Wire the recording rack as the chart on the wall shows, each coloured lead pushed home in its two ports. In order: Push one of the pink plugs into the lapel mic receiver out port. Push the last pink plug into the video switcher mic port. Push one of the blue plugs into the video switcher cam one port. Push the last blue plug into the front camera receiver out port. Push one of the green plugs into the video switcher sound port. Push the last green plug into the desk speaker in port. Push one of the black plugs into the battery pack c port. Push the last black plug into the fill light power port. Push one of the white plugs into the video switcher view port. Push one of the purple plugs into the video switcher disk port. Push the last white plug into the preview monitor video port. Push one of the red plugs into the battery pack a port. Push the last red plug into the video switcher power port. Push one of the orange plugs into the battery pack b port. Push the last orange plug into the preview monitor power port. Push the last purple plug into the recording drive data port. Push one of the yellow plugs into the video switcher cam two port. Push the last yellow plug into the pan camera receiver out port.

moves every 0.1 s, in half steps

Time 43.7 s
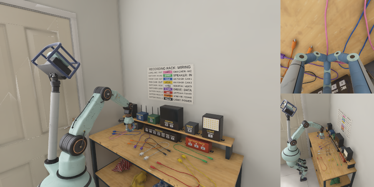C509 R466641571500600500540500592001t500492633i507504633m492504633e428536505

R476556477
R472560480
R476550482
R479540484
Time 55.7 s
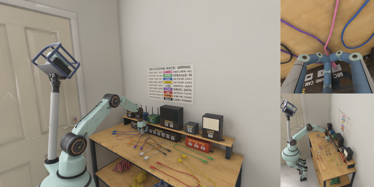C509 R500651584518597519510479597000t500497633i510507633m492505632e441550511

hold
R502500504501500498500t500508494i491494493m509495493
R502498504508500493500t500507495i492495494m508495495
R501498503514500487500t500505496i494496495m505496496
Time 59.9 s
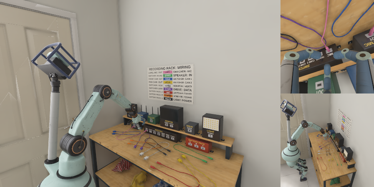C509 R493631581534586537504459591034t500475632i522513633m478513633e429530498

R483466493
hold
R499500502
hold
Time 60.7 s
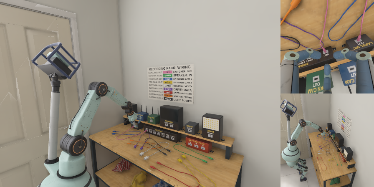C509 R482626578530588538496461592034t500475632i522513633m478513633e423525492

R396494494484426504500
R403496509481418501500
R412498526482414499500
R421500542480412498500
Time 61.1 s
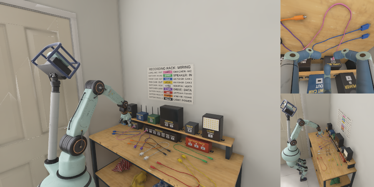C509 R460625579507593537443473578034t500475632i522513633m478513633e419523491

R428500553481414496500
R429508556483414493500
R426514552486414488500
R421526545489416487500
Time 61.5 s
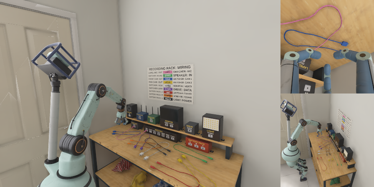C509 R443627590493597523406486530034t500475632i522513633m478513633e419529502

R415540539490418485500
R420556531494430487500
R432564523497446489500
R456560512501470494500
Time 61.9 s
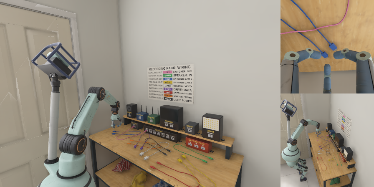C509 R426638597493599513403497477034t500475632i522513633m478513633e414537513

R479548504501492498500
R494526499
R500508500
hold
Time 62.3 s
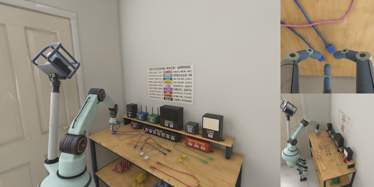C509 R423645598494599513404497474034t500475632i522513633m478513633e413539516

hold
R510512499t500498500i502501500m498501500
R518526496
R518532496500498500500
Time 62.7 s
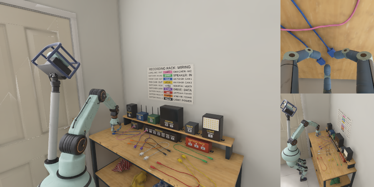C509 R426649597494599513404497474037t500473632i523514633m477514633e414540517

R512530500
R507528499
R503526499
R500522500
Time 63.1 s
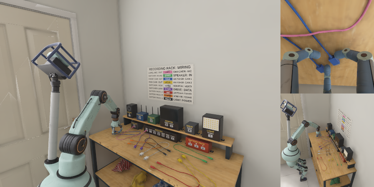C509 R427655597494599513404497473038t500473632i523514633m476514633e416543519

R500516500
R500508500
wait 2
Rt500506500i497498501m505497500
hold
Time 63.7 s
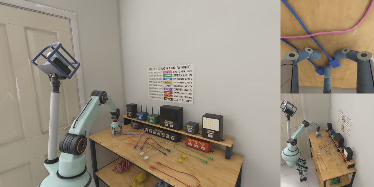C509 R427656597494599513404497473036t500474632i523514632m477513633e416544520

Ri497498501
Rt500503500i497497500m505497499
Ri496497501m505497500
Rt500502500
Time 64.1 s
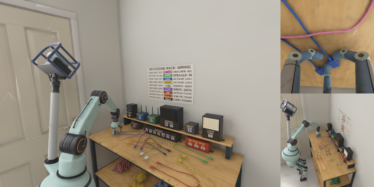C509 R427656597494599513404497473025t500480632i519511632m483510633e416544520

Rt500503500i501501500m499501500
Rt500504500i501501500
Rt500504500m499501499
Rt500504500
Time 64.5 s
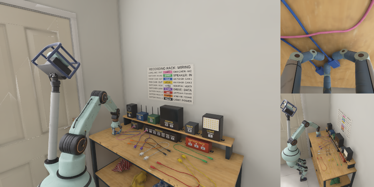C509 R427656597494599513404497473023t500484632i519511632m482510633e416544520

Rt500504500
Rt500504500
Rt500504500
Rt500504500
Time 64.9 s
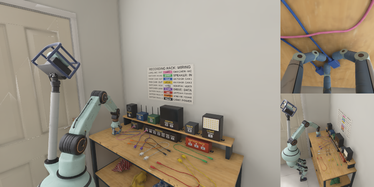C509 R427656597494599513404497473020t500489632i519511632m482510633e416544520

Rt500504500
Rt500504500
Rt500504500
Rt500504500
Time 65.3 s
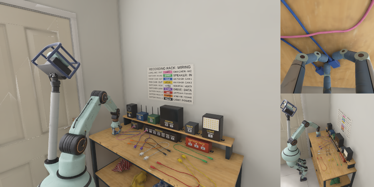C509 R427656597494599513404497473017t500494632i519511632m482510633e416544520

Rt500505500
Rt500505500
Rt500501498i497498499m504498498
Rt500503497i493496497m508496496
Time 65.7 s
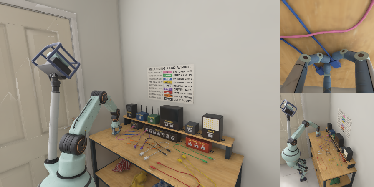C509 R427656597494599513404497473012t500499632i519511632m482510632e416544520

Rt500505495i489494494m512494493
Rt500505496i490494494m510495494
Rt500505497m507496496
Rt500503499i495497498m503499499
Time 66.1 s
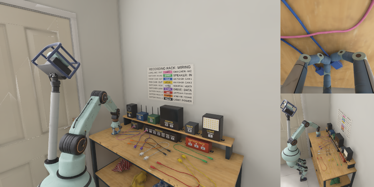C509 R427656597494599513404497473004t500500630i515508630m489506629e416544520

R500494500t500501501i498499500m500500502
R500482500t500501500m500500501
R500466500i496498499m501500500
R500450500t500503499i495497498m503499499
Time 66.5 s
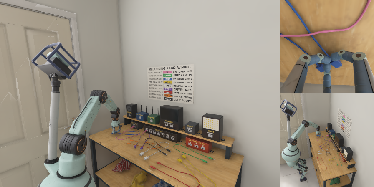C509 R427652597494599513404497473005t500500631i515509632m488506631e416542518

R500454500t500504498i494497497m504498498
Ri494496496m505498497
R499496502t500505497i493496496m506497497
Rt500505496i492495495m506497496
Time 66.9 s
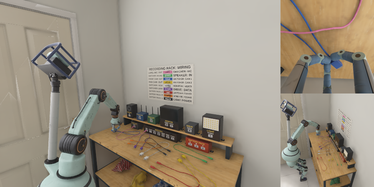C509 R427646598494599513404497473004t500501632i515508632m489506631e415540516

Rt500506496i491495495m507496496
Rt500503498i494497497m503498498
R496480500500502500500t500502499i496497498m502499499
R483440502499506502500
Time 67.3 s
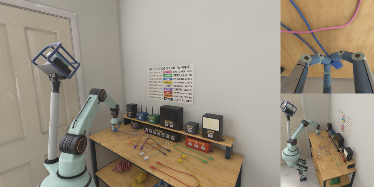C509 R427645598494599513404497474004t500501632i514508632m489506631e415539515

R470406504499514502500t500502498
R463388504499522502500
R453386506499526502500t500503497i495497496m503498498
R440388508496530502500i494497496m504498498
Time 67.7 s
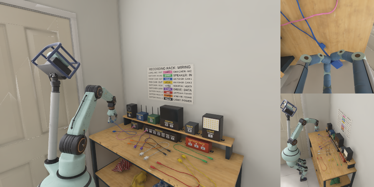C509 R419622598495599514401496488004t500501632i515508632m489506631e410531509

R422402511496534502500t500504497i493496496m505497497
R404428512498536503500t500502499i495498498m503499499
R392440512498538503500t500502498
R391440514498540503500
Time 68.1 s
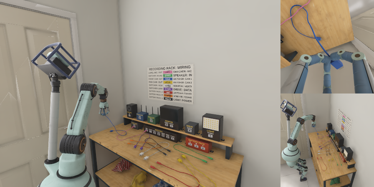C509 R399604601497599514401494516004t500501632i515508633m489506631e401528506

R424442505498540503500
R482452487500542504500
R539474472499544506500
R586512462499544506500
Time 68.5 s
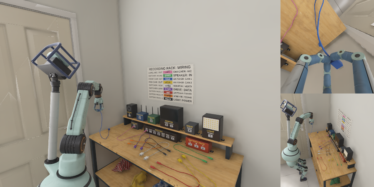C509 R393594599498599514412492547004t500501632i515508632m489506631e399526504

R608540460500544504500
R613548459501546503500
R613548459501546503500
R613548459501546503500
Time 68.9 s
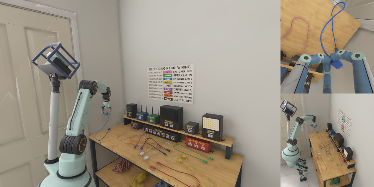C509 R417603590500599515434489574004t500501632i514508632m489506631e407522496

R613550459501546503500
R610548461501546503500
R610546461501544503500
R610546461502544501500
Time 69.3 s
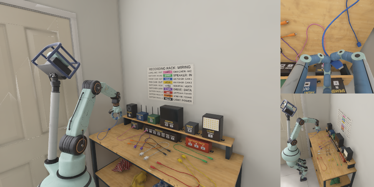C509 R442614581502599515464486592004t500501632i514508632m489506631e414522494

R611550459502544501500
R612550458502542501500
R611548459502540501500
R610548461503540499500
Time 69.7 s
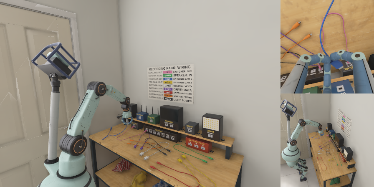C509 R466625572505599516495485599004t500501632i515508632m489506631e423526494

R611548462503538499500
R611550462503536499500
R612552465503534499500
R611552471503530499500
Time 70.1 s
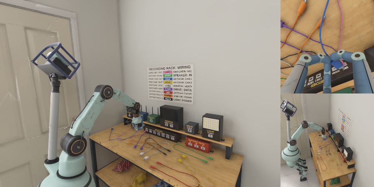C509 R491636563509598516523483596004t500501632i515508632m489506631e434533497

R607554482503526499500
R595554494501522498500
R574546508501514498500
R549536519
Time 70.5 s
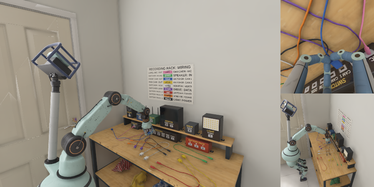C509 R512647561510598515538482591004t500501632i515508632m489506631e447545501

R528524520
R510510510
hold
hold
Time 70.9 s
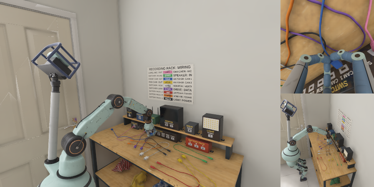C509 R516650563511598515538481590004t500501632i515508633m489506631e450550503

hold
hold
R507504508498502499500
R513508517499506497500
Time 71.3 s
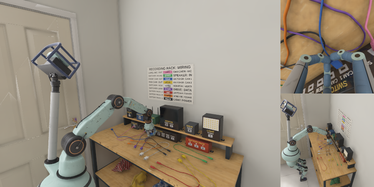C509 R517651565512598515540482590004t500501632i515508633m489506631e450551503

R515508518499506497500
R513506514498504496500
R507502508
R502500504
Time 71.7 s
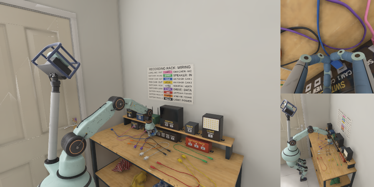C509 R519652567514598513541482589004t500501632i515508633m489506631e451555506

hold
hold
R503502499500502500500
R505502499
